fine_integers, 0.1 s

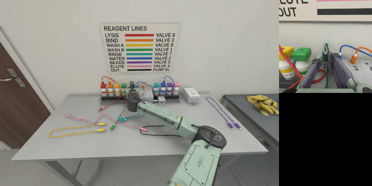R 899 133 953, 97 21 -15, 21 -98 1, 12. Base. Head 6 36. Camera 242 8 1365, 81 8 -58, 10 -100 0
89898,13286,95254,-22743,-2526,-19487,1227,0,0,0,995,6207

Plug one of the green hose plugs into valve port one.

90001,13400,94372,-22906,-2523,-19272,13,2,1,0,989,6227
